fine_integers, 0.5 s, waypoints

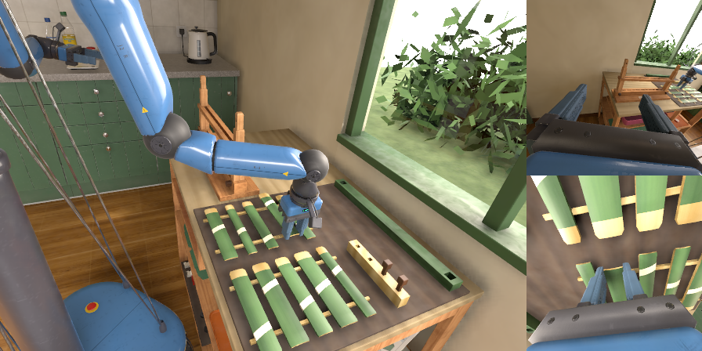R 289 -562 45, 10 11 -99, -77 63 0, 32. L 527 418 319, 54 -83 -14, -84 -55 0, 94. Base. Camera -319 -737 589, 78 35 -52, 45 -89 7
28864,-56155,4514,-12871,27115,918,3172,52729,41806,31874,17539,-9502,15172,9400,0,0,0

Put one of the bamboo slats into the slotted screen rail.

43389,-49546,16434,-18796,26812,-4192,0,52746,41835,31851,17537,-9498,15171,9400,0,13,3
